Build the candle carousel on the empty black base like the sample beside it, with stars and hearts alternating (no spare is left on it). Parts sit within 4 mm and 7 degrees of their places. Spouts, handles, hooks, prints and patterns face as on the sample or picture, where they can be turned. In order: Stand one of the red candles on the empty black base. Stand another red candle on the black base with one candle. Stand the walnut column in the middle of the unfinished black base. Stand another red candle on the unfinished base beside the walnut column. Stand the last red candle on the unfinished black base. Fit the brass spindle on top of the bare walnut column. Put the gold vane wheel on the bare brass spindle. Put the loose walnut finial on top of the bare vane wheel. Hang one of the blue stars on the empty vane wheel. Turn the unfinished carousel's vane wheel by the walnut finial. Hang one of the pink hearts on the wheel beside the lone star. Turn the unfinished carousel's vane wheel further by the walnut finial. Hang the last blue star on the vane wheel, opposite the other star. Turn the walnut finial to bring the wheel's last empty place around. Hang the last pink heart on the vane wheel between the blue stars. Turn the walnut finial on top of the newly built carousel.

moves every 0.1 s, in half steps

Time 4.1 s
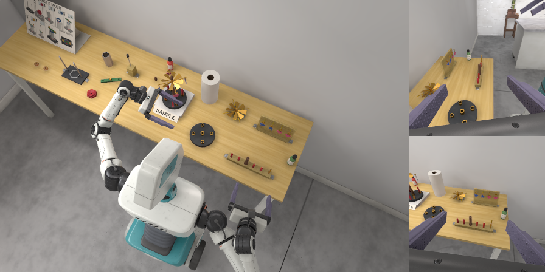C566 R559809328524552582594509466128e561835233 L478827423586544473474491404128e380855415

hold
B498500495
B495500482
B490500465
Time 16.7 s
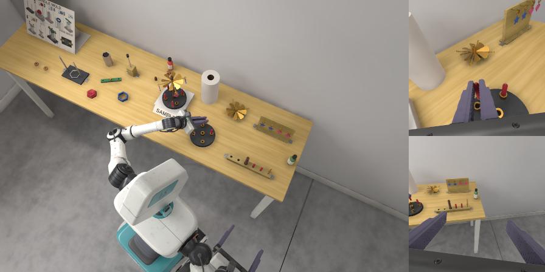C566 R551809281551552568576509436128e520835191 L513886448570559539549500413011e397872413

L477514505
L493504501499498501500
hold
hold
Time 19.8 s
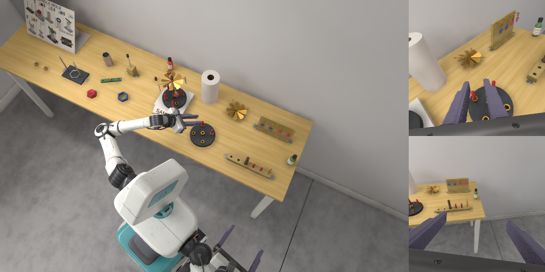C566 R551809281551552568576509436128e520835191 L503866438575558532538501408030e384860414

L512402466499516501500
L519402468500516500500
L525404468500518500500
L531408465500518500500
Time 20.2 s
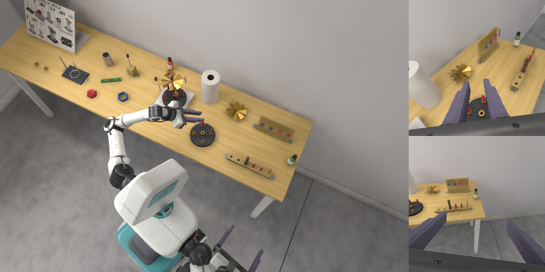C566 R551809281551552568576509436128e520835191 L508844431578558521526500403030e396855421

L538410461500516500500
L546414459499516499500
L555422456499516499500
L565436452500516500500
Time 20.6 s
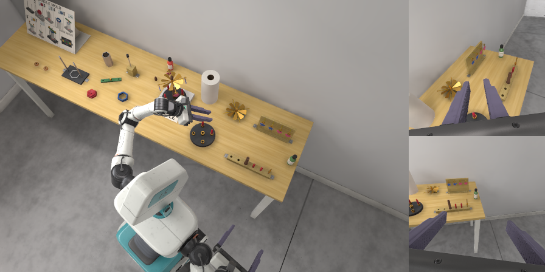C566 R551809281551552568576509436128e520835191 L519826421580559511514500401030e416846426

L575452448501516499500
L582478447501516499500
L585504447499516499500
L583530451500514497500
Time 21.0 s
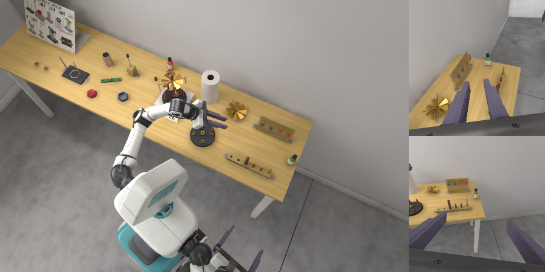C566 R551809281551552568576509436128e520835191 L537823409581559501501500400030e434840425

L578550454500516497500
L570564458499516499500
L563574465500516500500
L557580467501516499500
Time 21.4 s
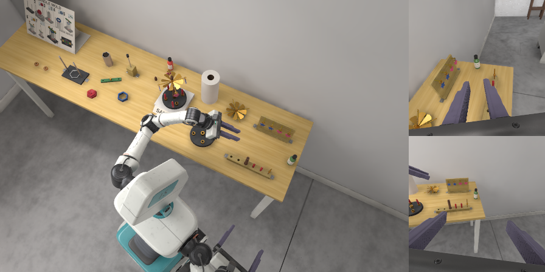C566 R551809281551552568576509436128e520835191 L553839400580559491489500401030e443847422

L553584469500516497500
L549586470499516499500
L544588474500516500500
L543590476500516500500
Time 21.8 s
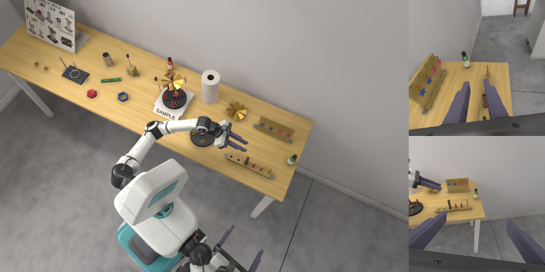C566 R551809281551552568576509436128e520835191 L564858394579558481476500403030e447858417

L540592476500516500500
L539594477500516500500
L536594477500516500500e515544469
L534594478500514500500
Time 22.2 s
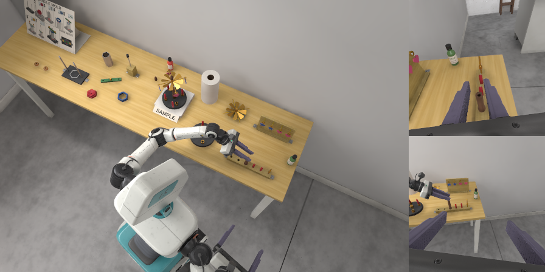C566 R551809281551552568576509436128e520835191 L572879389576558471464500407030e451867412

L532592481500514500500
L529576484501512499500
L527558485501508499500
L523542486
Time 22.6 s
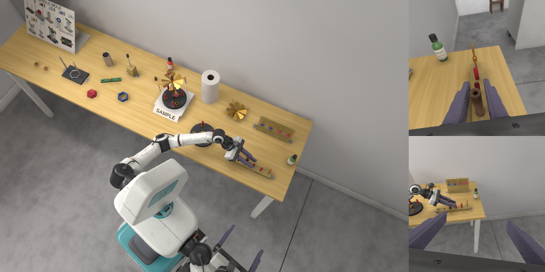C566 R551809281551552568576509436128e520835191 L579895385573558465457500410030e456872405

L519528491
L510512496
hold
hold
L500500503
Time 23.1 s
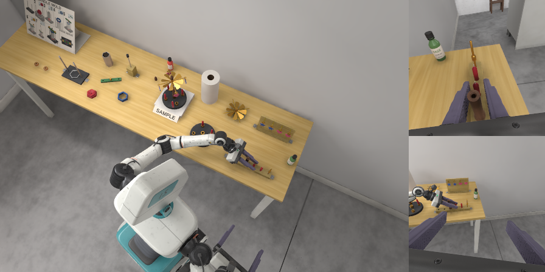C566 R551809281551552568576509436128e520835191 L581898384573558465457500410030e458873403

hold
L500500500500500500477
hold
L500500500
hold
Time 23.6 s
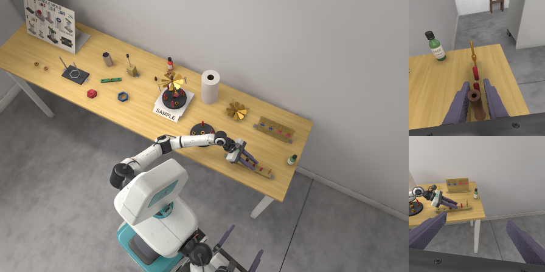C566 R551809281551552568576509436128e520835191 L581898384573558465457500410029e458873403

hold
hold
L500496500
L500480500
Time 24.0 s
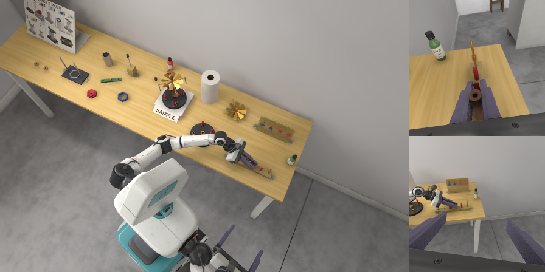C566 R551809281551552568576509436128e520835191 L581897384573558465457500410015e458873404

L499460501
L497448508500496500500
L491442520499492501500
L476444542500488500500
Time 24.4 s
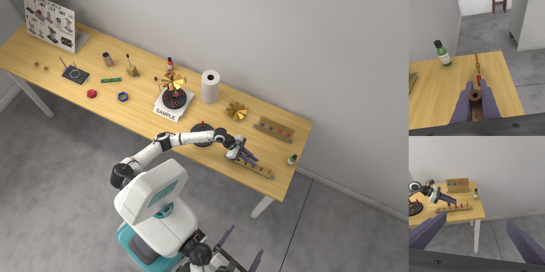C566 R551809281551552568576509436128e520835191 L580887386574558467460500408015e458869407

L459452564500486500500
L444464572499486499500
L435476573499484499500
L428490569500484500500e429510524
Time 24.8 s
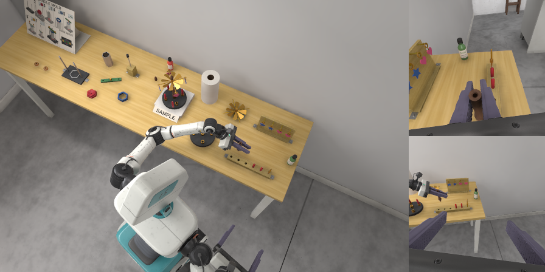C566 R551809281551552568576510436128e520835191 L568878401578558477471500404015e445867414

L421494565499486501500e425512519
L417500557499484501500
L414504552500484500500
L408508543501484501500
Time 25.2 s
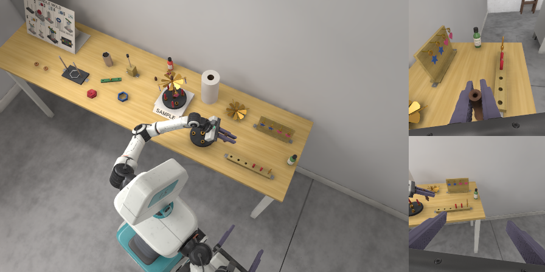C566 R551809281551552568576510436128e520835191 L549878415581558486483500401015e427869418

L406510537500484500500
L405514527500486500500
L403518520499486501500
L404522512499484501500
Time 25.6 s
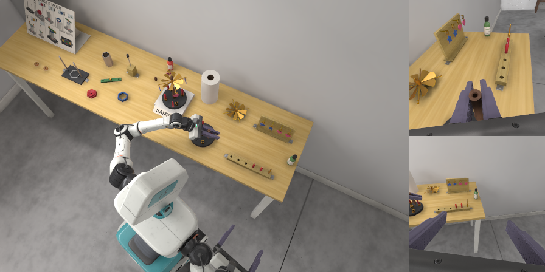C566 R551809281551552568576510436128e520835191 L528881421582558497496500400015e403869417

L411526505500484500500
L434528500500488500500
L458528496499492501500
L480518497
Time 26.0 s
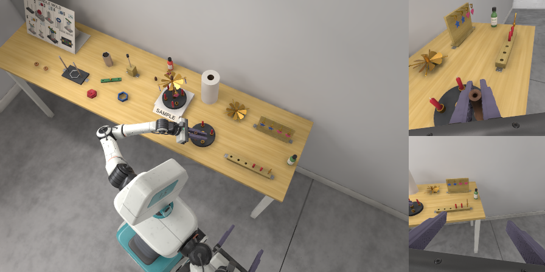C566 R551809281551552568576509436128e520835191 L512887422581558504506500400015e384864412

L494506500
hold
hold
L507498516500488500500
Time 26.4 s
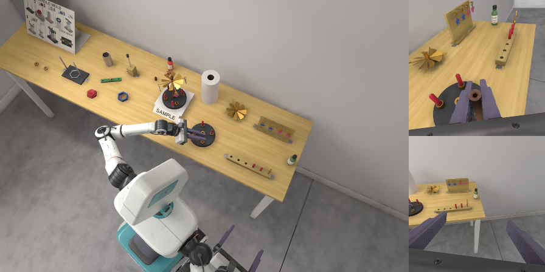C566 R551809281551552568576509436128e520835191 L511887422581558505506500400015e383864412

L513494531500474500500
L515488536500470500500
L515484539500468500500
L515484539499468501500
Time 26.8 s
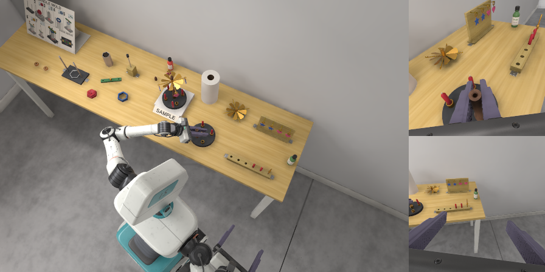C566 R551809281551552568576509436128e520835191 L514885429578558522527499404015e390869413

L513484537499468501500
L513486537500466500500
L512490538500466500500
L512498538500468500500
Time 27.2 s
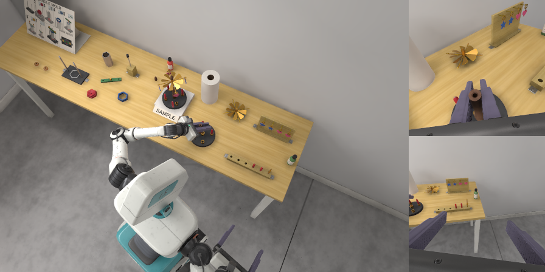C566 R551809281551552568576509436128e520835191 L517882438570559540550498414015e402874414

L510508534500468500500
L506520524500470500500
L500524514500474500500
L497516506500486500500
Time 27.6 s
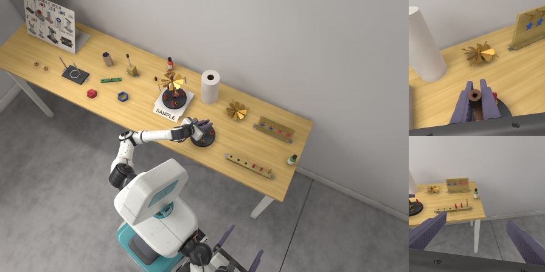C566 R551809281551552568576509436128e520835191 L519886443560559555569498427015e411879412

L500506500500496500500
hold
L500500500
L500502500
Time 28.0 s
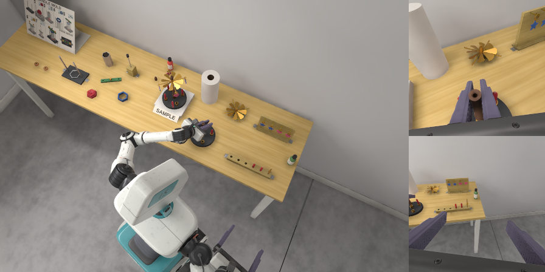C566 R551809281551552568576509436128e520835191 L519886443559559556570498429015e412879412

L500510500
L499518499
L499522499
L500524500
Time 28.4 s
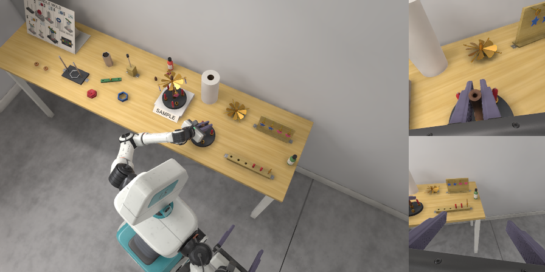C566 R551809281551552568576509436128e520835191 L519890444559559556570498429015e411880411

L500524500
L500528497499500501500
L500534497497500503500
L499536496494500503500
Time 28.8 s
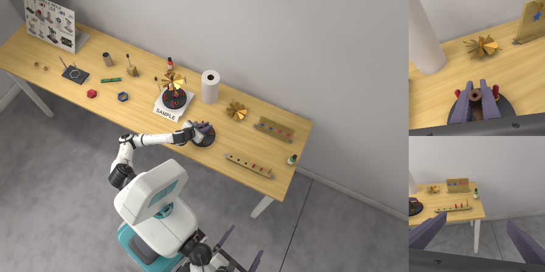C566 R551809281551552568576509436128e520835191 L519894444558559556570498429015e410881410

L499528496
hold
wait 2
L499510499499500501510
L500502500500500500500
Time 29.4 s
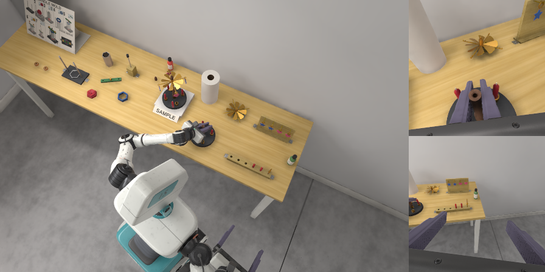C566 R551810281551552568576509436128e520835191 L519894444558560555570498429015e410882410

L500500500
hold
hold
hold
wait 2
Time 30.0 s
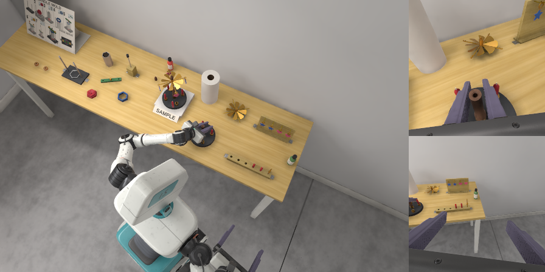C566 R551809281551552568576509436128e520835191 L519894444558560555570498429025e409882410

L500472500
L500446500500500500505
L501438499500502500500
L506444494500504500500
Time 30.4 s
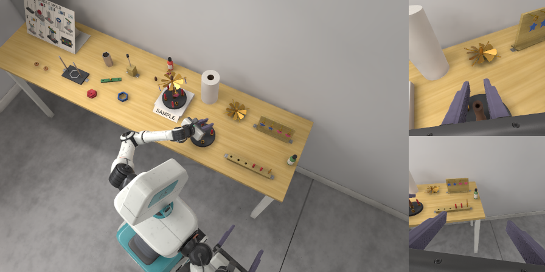C566 R551809281551552568576509436128e520835191 L519883443559559555569498428030e412879412

L523458478500510500500
L542474457500516500500
L558490439500522500500
L571500427501528499500
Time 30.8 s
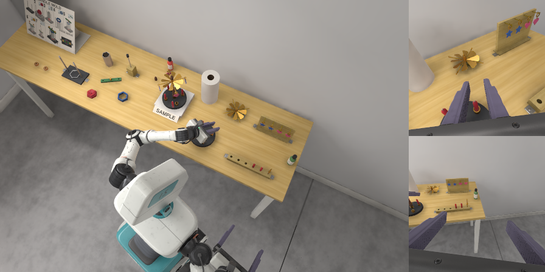C566 R551809281551552568576509436128e520835191 L529879433566559546558498419030e420877414

L575506423501530499500
L575512420500530500500
L575514420501530499500
L574516421501530499500
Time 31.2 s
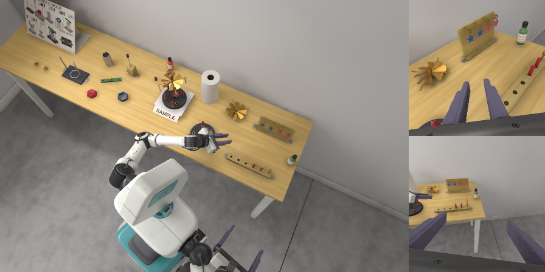C566 R551809281551552568576509436128e520835191 L546881415575559531538499408030e431879411

L573518423500530500500
L574520424500528500500
L574522424501528499500
L574526424501530499500
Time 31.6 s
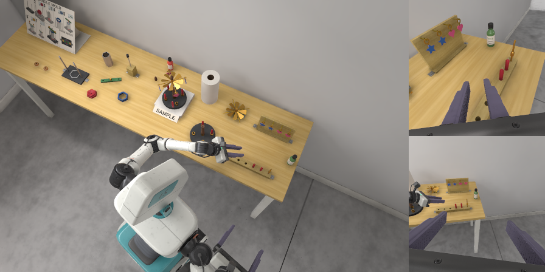C566 R551809281551552568576509436128e520835191 L563886398580559514517500401030e443879407

L572528428500530500500
L569530437499526499500
L556534458500520497500
L543536478501514499500
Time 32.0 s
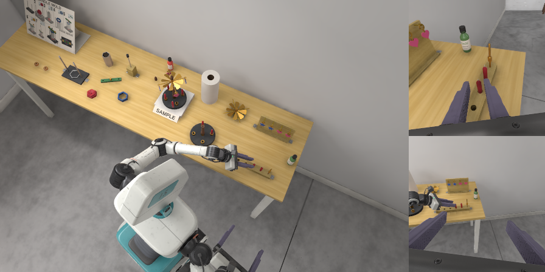C566 R551809281551552568576509436128e520835191 L577893386581558499499500400030e452879402

L530532494500506500500
L520524498
L510514499
hold
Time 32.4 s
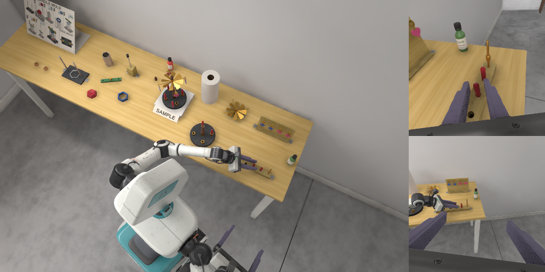C566 R551809281551552568576509436128e520835191 L581898385581558498498500400030e455879400

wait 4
L500500503
hold
hold
hold
L500500500500500500476
hold
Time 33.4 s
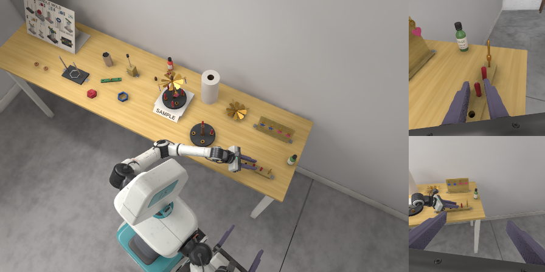C566 R551809281551552568576509436128e520835191 L581898385581558498498500400030e455879400

hold
hold
hold
hold
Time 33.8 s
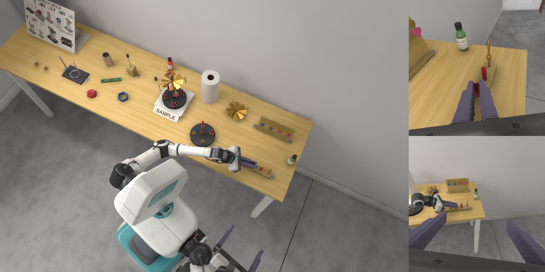C566 R551809281551552568576509436128e520835191 L581898385581558498498500400011e455879400

L500490500
L500470500
L494454503
L483452508
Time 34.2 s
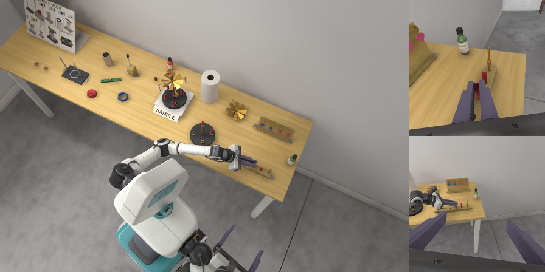C566 R551809281551552568576509436128e520835191 L580892386581558498498500400011e456877401

L460460522500498500500
L433468534
L415476545500498500500
L408482549500498500500
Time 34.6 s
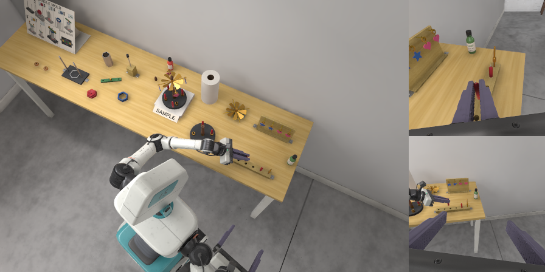C566 R551809281551552568576509436128e520835191 L567884393582558500499500400011e445876409

L405488549500496500500
L405494549
L405496549499498501500
L404498550499498501500
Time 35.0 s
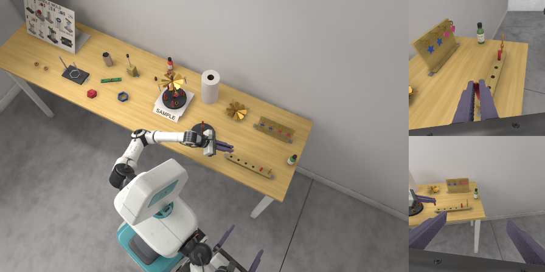C566 R551809281551552568576510436128e520835191 L546882404582558502502500400011e424876415

L404500550500498500500
L404504550500496500500
L405508549e388462499
L408512549500498500500e387452492
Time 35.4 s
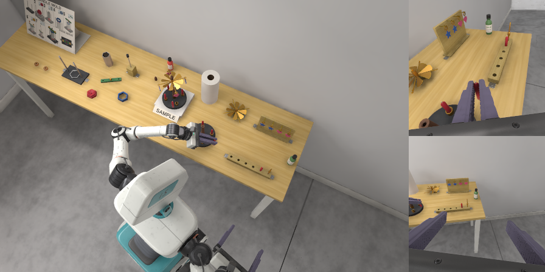C566 R551809281551552568576510436128e520835191 L524883415582558503504500400011e399870415

L423518541500498500500
L447524528
L471522516501498501500
L488512508
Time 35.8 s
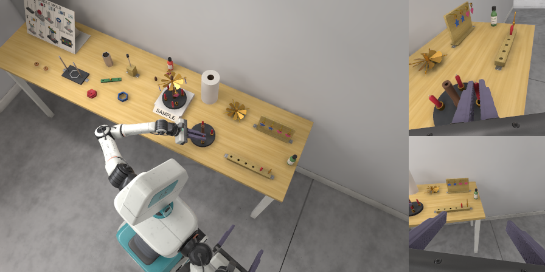C566 R551809281551552568576509436128e520835191 L511887421581558505505500400011e383863412

hold
hold
hold
L501508499
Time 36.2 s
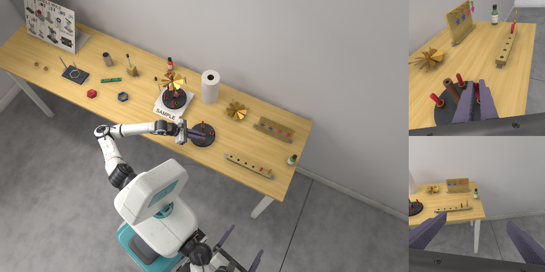C566 R551809281551552568576509436128e520835191 L511887422581558505506501400011e383862412

L501518499
L500522500
L500520500
L499520499
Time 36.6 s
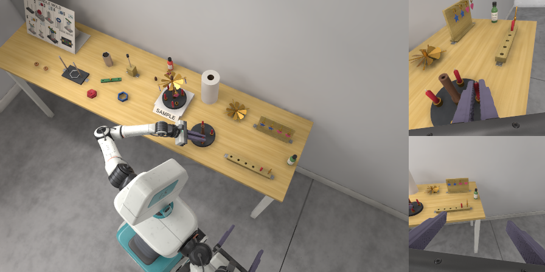C566 R551809281551552568576509436128e520835191 L511892421581558505506501400011e382864412

L499524501499500501500
L499526501498500504500
L497528500
L497522500498500504500
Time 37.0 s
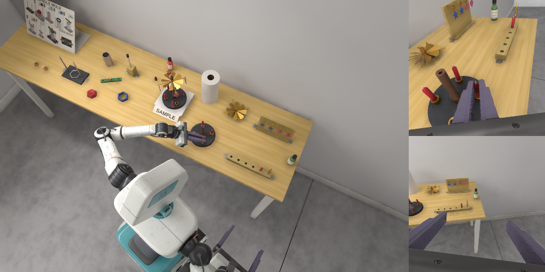C566 R551809281551552568576509436128e520835191 L511894421582558505506501400011e382865411

hold
hold
L499510501500500503519
L500502500500500500500
L500500500
